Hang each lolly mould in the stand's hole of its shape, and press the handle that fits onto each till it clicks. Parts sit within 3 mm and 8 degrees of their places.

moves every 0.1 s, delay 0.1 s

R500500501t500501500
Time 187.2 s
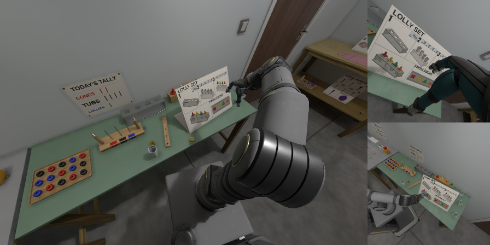C553 R558597362500600500474500597081t513490603i518589604m503589605e533545268

R494502499500498500500t500506501i500494501m500494500
R485506495500495500500t500510501i500489501m500489500
R472511489500490500500t500511503i500492502m500494500
R459516484500485500500t500503500i500499500m500499500
R449520481500482500500t500502500i500498500m500497500
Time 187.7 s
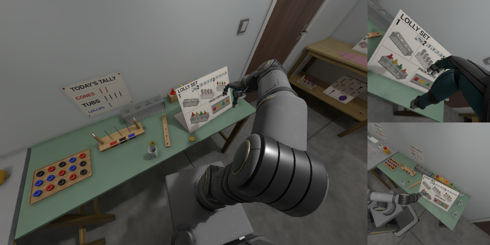C553 R553599360500600500468500595069t513499606i518580606m503581605e532546266

R444522479499480500500t500510500i500493500m500495500
R443523478499479500500t500498499i500500499m500498500
R443523478499479500500t500503500i500498500m500498500
R443523478500479501500t501516499i500490500m500493500
R442523478500479501500t500498500i500501500m500499500
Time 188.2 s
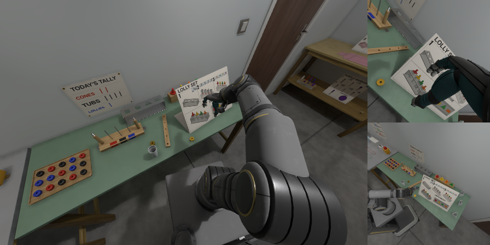C553 R530608351501600500442500582061t513503605i518577606m503578605e532547257

R443523478500479501500t500494499m500502500
R443523478499479500500
R443522478499480500500
R443523478499480500500
R442523478500480501500
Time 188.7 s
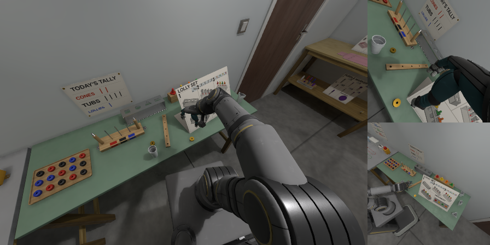C553 R506618341501600500421501561065t513501604i518578606m503578605e535549253

R442523478500479501500
R442523478500479501500
R443523478499479501500
R443523478499479501500
R443522478499480501500
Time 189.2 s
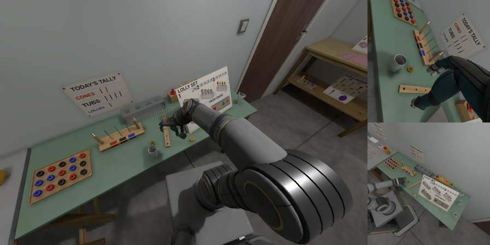C553 R484626333501600500407501538065t513500604i518578606m503578605e536547260

R444522479500480501500
R447521480500481501500
R456517483500484501500
R468512488500489501500
R480507494500493501500
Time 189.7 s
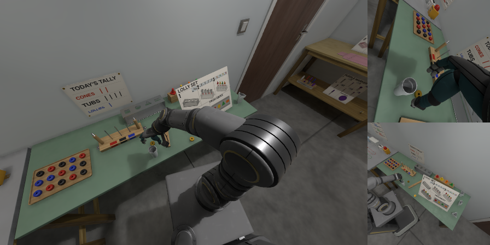C553 R462635324501600500401501511065t513500604i518578606m503578605e530545274

hold
hold
hold
hold
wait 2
R501499501
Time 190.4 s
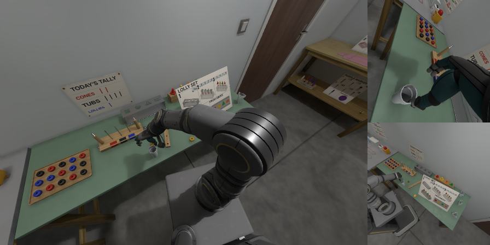C553 R457637322500600500400500505065t513500604i518578606m503578605e528546278

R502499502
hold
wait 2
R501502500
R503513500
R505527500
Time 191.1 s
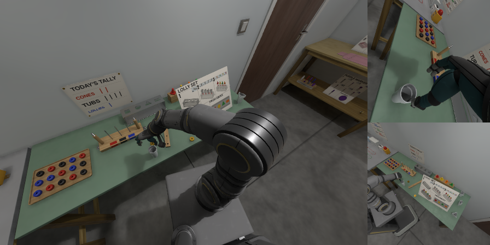C553 R458637323500600500400500505065t513500604i518578606m503578605e528545278

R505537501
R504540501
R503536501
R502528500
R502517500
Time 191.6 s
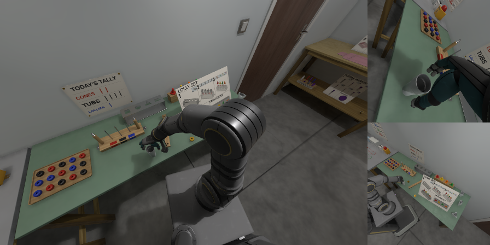C553 R459649322500600500400500505065t513500604i518578606m503578605e523547286

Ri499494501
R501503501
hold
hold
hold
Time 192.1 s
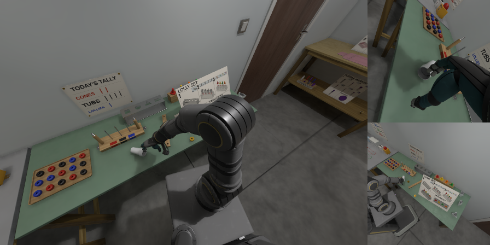C553 R459655322500600500400500505065t513500604i518578606m503578605e521548289

R500489501
R500477501
R500465500
R501460500
R501462500
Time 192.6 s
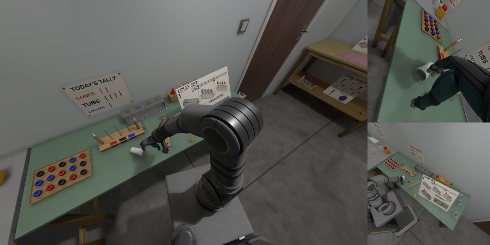C553 R459649322500600500400500505065t513500604i518578606m503578605e524547285

R501468501
R501480501
R501490501
hold
R500499501
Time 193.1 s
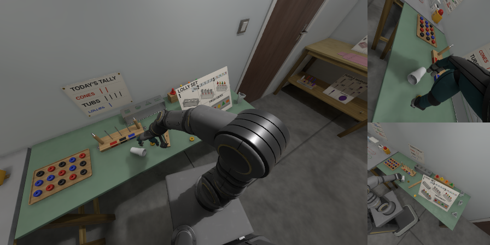C553 R459638322500600500400500505065t513500604i518578606m503578605e528545277

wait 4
R500500500
hold
hold
hold
R501499501
R502499502 B500501500
R503499502 B500502501
R504500502 B500503501
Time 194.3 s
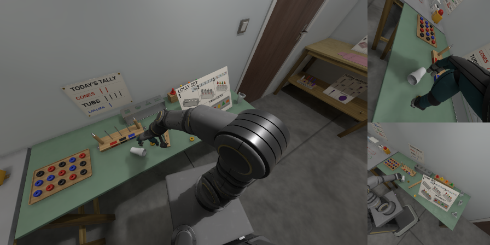C553 R459637322500600500400500505065t513500604i518578606m503578605e528545277

R504500502500501500500 B500503501
R506500503 B500504501
R507500503 B500505502
R507500503 B500505502
R508500503 B500505502
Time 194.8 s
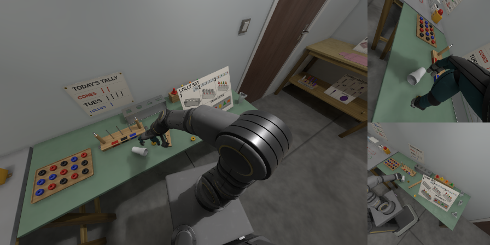C553 R461637323500600500400500506065t513500604i518578606m503578605e529545276

R509499504 B500506502
R510499504500501500500 B500507502
R510500505 B500508502
R512500505 B500508503
R512500505 B500509503
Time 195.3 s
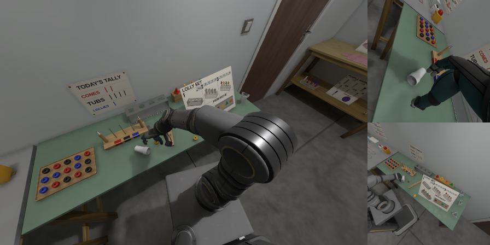C553 R464637324500600500400500506065t513500604i518578606m503578605e530545275

R513500505 B500509503
R514500505500501500500 B500510503
R515500506 B500510504
R516500507 B500511504
R516500506500501500500 B501512504
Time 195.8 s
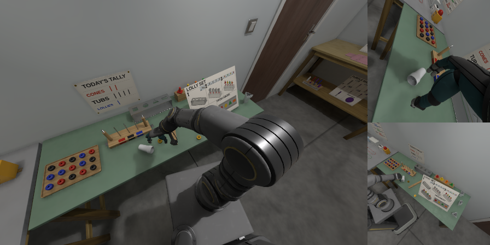C553 R470637326500600500400500507065t513500604i518578606m503578605e531545274

R517500507 B501512504
R517500507 B500512504
R518499507500501500500 B500513504
R519499506 B500514505
R519500507500502499500 B500514505
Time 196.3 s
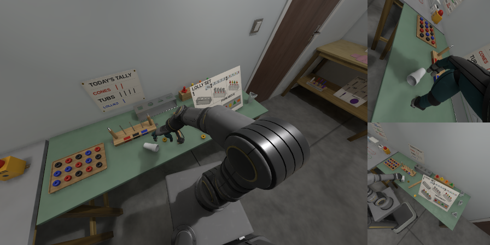C553 R476637329500600500400500508065t513500604i518578606m503578605e532545273

R520500507 B500514505
R521500507 B500515505
R521500508499501500500 B500515505
R522500508499501500500 B500515505
R523500508500502500500 B500516505
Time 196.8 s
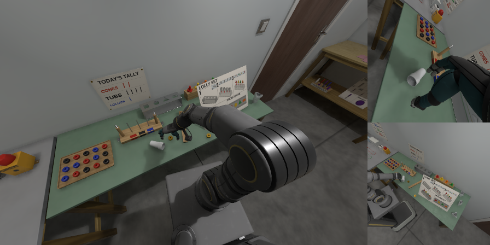C553 R485637331500600500401500510065t513500604i518578606m503578605e533545272

R523500508 B500516506
R523500507500502500500 B500516506
R524500508 B500517506
R525500508 B500517505
R524500508500501499500 B500517506
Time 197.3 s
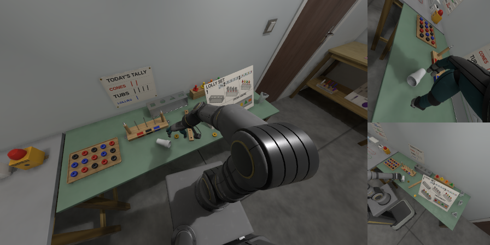C553 R493637334500600500401500512065t513500604i518578606m503578605e533545272

R525499508500502500500 B501518506
R525499508 B501518506
R525500508500502500500 B500518506
R526500508 B500518506
R527500507 B500518506
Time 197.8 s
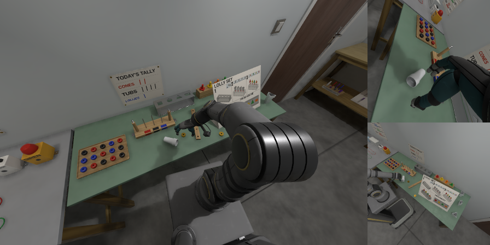C553 R503637337500600500401500514065t513500604i518578606m503578605e533545273

R526500508500502499500 B500518506
R527500507 B500519506
R527500507500502500500 B500519506
R527500507 B500519507
R527500507499502500500 B500518507
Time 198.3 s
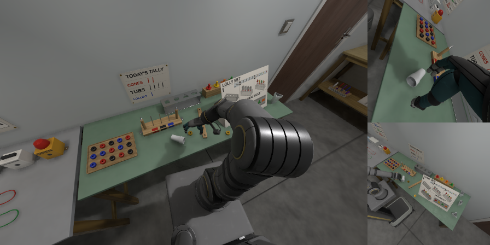C553 R515637340500600500401500517065t513500604i518578606m503578605e534545276

R527500507 B500519506
R527500507500502499500 B500519506
R527500507 B501519506
R527500507500502500500 B501518506
R527500507 B500518506
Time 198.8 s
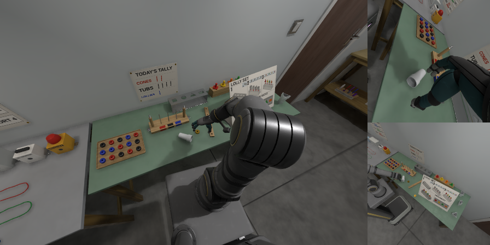C553 R526637343500600500402500519065t513500604i518578606m503578605e535546280

R527500506 B500518507
R526499506500501499500 B500519507
R526500506500502499500 B500518506
R526500506 B500518506
R527500505500502500500 B500518506
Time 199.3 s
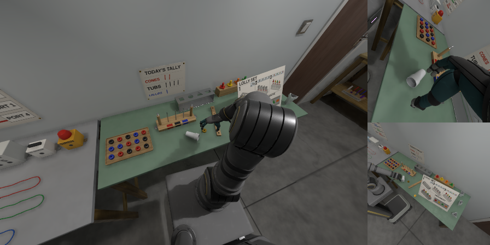C553 R537637345500600500402500521065t513500604i518578606m503578605e536546285

R526500505 B500518506
R525500505500502500500 B500517506
R525500505 B500517506
R524500505 B500517505
R524500505500501500500 B500516505
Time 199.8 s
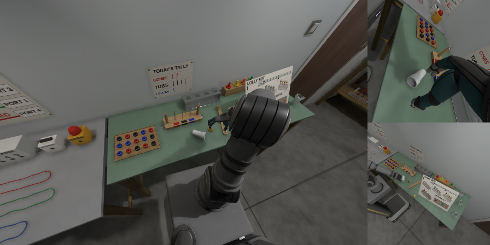C553 R547637347500600500403500523065t513500604i518578606m503578605e536548291

R523500505500501500500 B501516506
R524500505500502500500 B501516506
R522500504 B500516505
R522500504 B500515505
R522500503500501500500 B500514505
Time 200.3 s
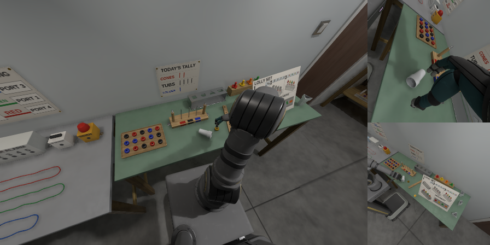C553 R558637349500600500403500525065t513500604i518578606m503578605e540550296

R521500504 B500514505
R521500503500502500500 B500514505
R520500503 B500514504
R519500503 B500513504
R518500503500501499500 B500512504
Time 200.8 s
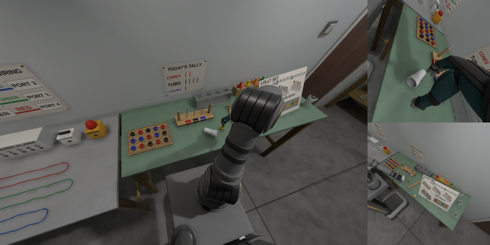C553 R565637350500600500404500527065t513500604i518578606m503578605e542552301

R518500503 B500512504
R517500503500501500500 B500512504
R516500503500501500500 B500511504
R515500502 B500510504
R515500502500501500500 B500510503
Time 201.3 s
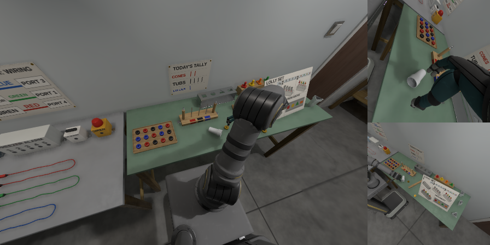C553 R574637351500600500404500528065t513500604i518578606m503578605e546555305

R513500502 B500509503
R513500502500501500500 B500509503
R512500502 B500508503
R511499502 B500508503
R510500502500501500500 B500507502
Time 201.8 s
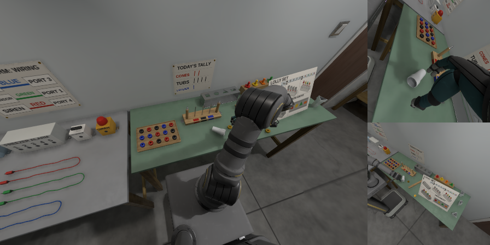C553 R579637352500600500404500529065t513500604i518578606m503578605e548557307

R509500502 B501506502
R509500501 B501505502
R508500501 B500505502
R507500501 B500505501
R505499501 B500504501
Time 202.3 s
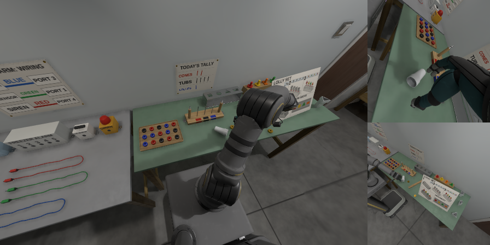C553 R583638352499600500405500530065t513500604i518578606m503578605e550559308

R505500502 B500503501
R504500501 B500502501
R503500500500501500500 B500502501
hold
R501500500
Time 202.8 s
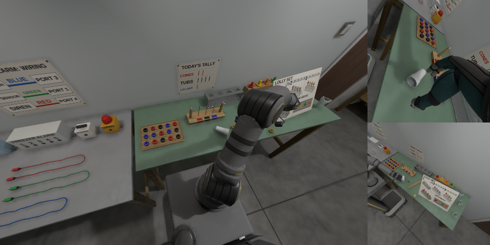C553 R585637353500600500405500530065t513500604i518578606m503578605e551559309

hold
hold
hold
R500501500499506504500
R501503500497512508500
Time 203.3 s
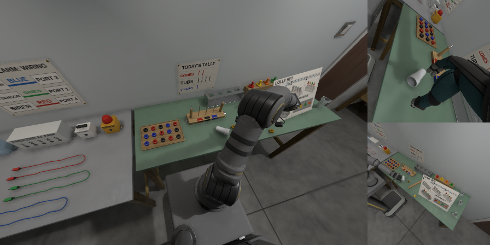C553 R585638353500600500405500531065t513500604i518578606m503578605e551559309

R501505500496517511500
R501506500495518511500
R501506500495519511500
R501506499495519512500
R501506499496519512500
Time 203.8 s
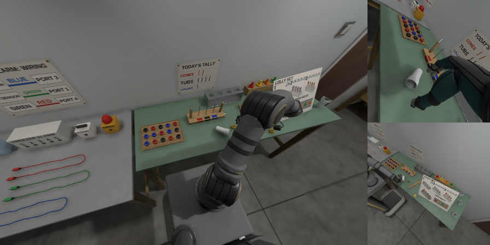C553 R585640352484599496416489553065t513500604i518578606m503578605e555562310

R501506499496519512500
R501506499496519511500
R501506499496519511500
R501506499495519512500
R501506499495519512500
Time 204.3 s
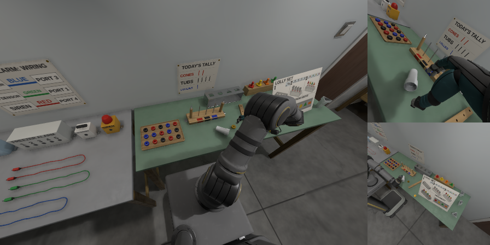C553 R585642352467594497436480574065t513500604i518578606m503578605e558563310

R501506499495519512500
R501506499496519512500
R501506499496519512500
R501506499496519511500
R501506498495519511500
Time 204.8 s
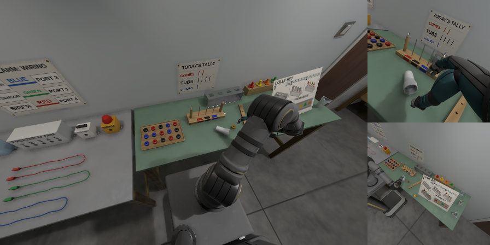C553 R585644351450587502462477590065t513500604i518578606m503578605e561565310

R500507498495519511500
R500506498495518512500
R501507498496519512500e502502501
R501506498496519512500
R500506498496519512500
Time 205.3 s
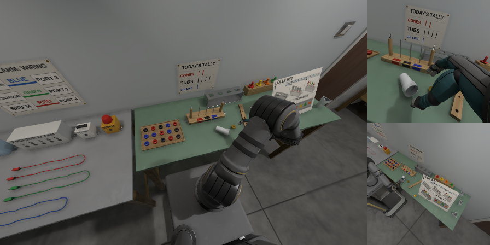C553 R585647351438578512492479597065t513500604i518578606m503578605e562565309

R500506499496519511500
R500506498495519511500
R500507498495519511500
R499506498495518512500
R499507498496518512500
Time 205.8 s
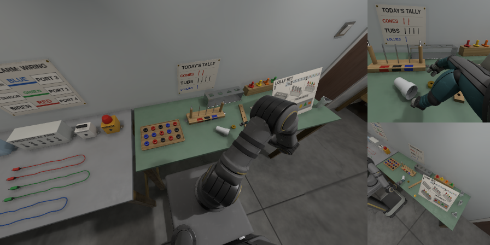C553 R585649350431568525522487597065t513500604i518578606m503578605e562565309

R499506498496519512500
R500506498495519511500
R500506498495518511500
R500504499497513508500
hold
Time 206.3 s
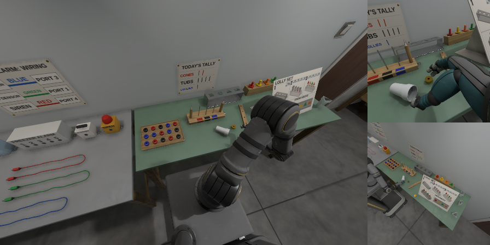C553 R585651350429558539547498588065t513500604i518578606m503578605e562564308

hold
hold
hold
R493509506
R487518511
R480527516
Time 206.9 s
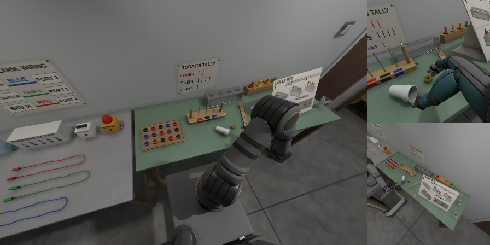C553 R585652350429557542551500586065t513500604i518578606m503578605e562564308

R477529518
R475528517
R476524516
R479519513
R483514510
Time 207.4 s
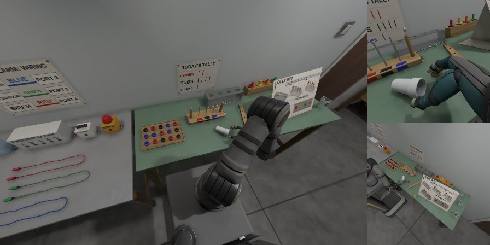C553 R576663357429557542551500586065t513500604i518578606m503578605e563569313

R490509506
hold
hold
hold
Rt500504500i500498500m500497500
Rt500509500i500493500m500492500
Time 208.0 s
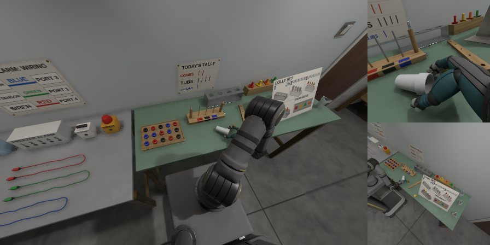C553 R572667359429557542551500586065t513501604i518578606m503578605e563571316

Rt500513500i500489500m500488500
Rt500511500i500489500m500488500
Rt500504500i500496500m500495500
Rt500503500i500496500m500496500
Rt500504499m500499499
Rt500511499i500493499m500497499
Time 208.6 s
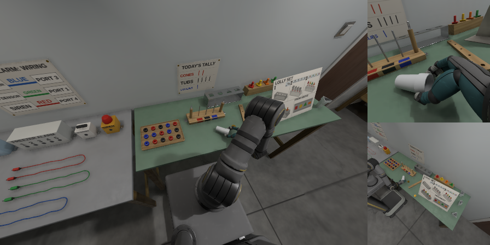C553 R572667359429557542551500586042t513512604i518567606m503566606e563571316

R499497501t501516497i500490498m500495498
R499485501m500495499
R500471501t501517497i499488498m500493499
R500462500
R500463500
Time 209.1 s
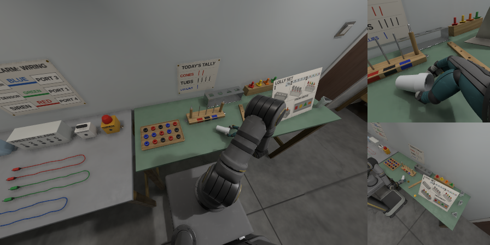C553 R572663359429557542551500586039t513514604i518565605m503565605e561568314

R499474500
hold
R500495501
Rt501515497i500489498m500495499
hold
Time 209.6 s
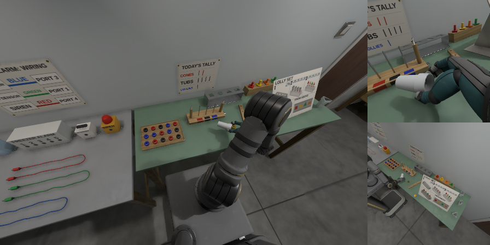C553 R571653359429557542551500586039t513513604i517565605m503564605e556561308

hold
R499486500498499497500
R499470501497499493500
R499451501495497487500
R498440501494497484500
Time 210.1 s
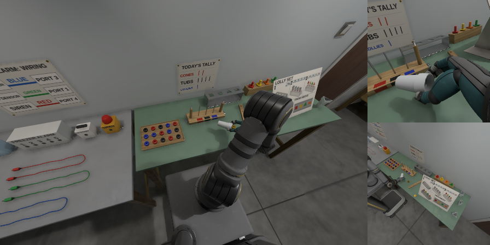C553 R571650359431559540550500586039t513513604i518565605m503564605e553558305

R498433502494496482500
R496431504493496482500
R492434508493495481500
R486440514493495480500
R477450523493495478500
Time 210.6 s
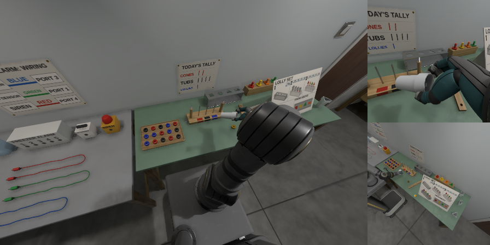C553 R570625360445578531545497589039t513513604i518565605m503564605e538546280

R469461531493496478500
R460473539493496479500
R454484544493496480500
R449492548493496481500
R448497549494496481500
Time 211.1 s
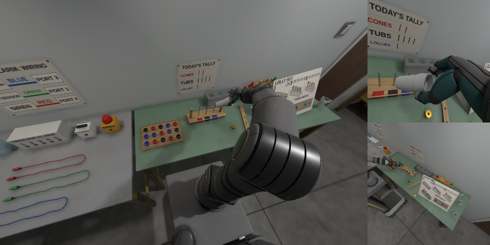C553 R558610372470594518537494593039t513513604i518565605m503564605e533545271

R447499549494496482500
R448499548495496482500
R448499548494496482500
R449499548495496482500
R449500548494496482500
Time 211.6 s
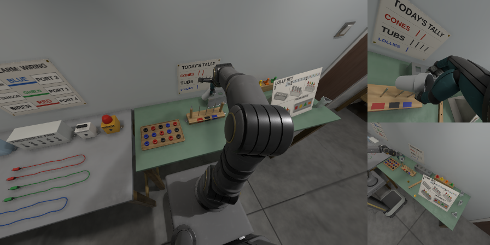C553 R538609391495600507530494595039t513513604i518565605m503564605e533546286

R449502548494496482500
R451507546494496481500
R454515542494496480500
R461528535494496479500
R469539527494496479500
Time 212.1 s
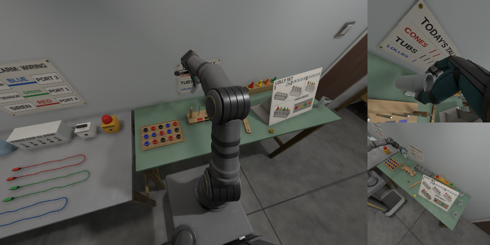C553 R518611410521598498523497597039t513513604i518565605m503564605e527557310

R480542517494496482500
R489538509496496486500
R496526504
R499513501499499496500
hold
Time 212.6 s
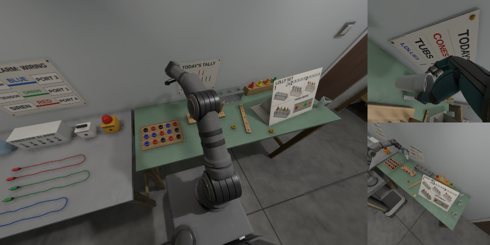C553 R510624417543590493517500598039t513513604i518565605m503564605e517570322

R501500500
hold
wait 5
B500497500
B501489500
R502500500 B503476500
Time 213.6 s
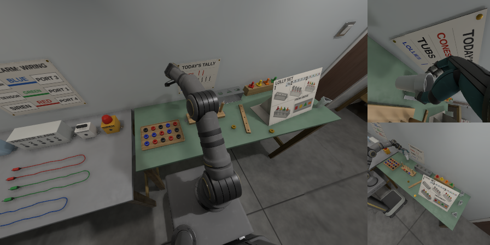C553 R510626417545589492517500599039t513513604i518565605m503564605e517571323

B504463500
R504500501 B505452501
B506443501
B507437501
B507434500
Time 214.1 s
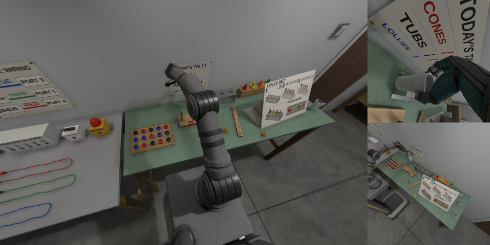C553 R510626417545589492517500599039t513513604i518565605m503564605e517571323

B507433501
B507435501
B507439501
B506447500
B505457500
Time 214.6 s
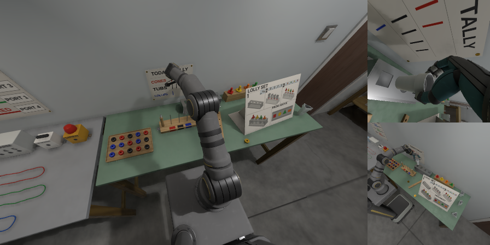C553 R510627417545589492517500599039t513513604i518565605m503564605e516571323

B503468500
B502481500
hold
hold
hold
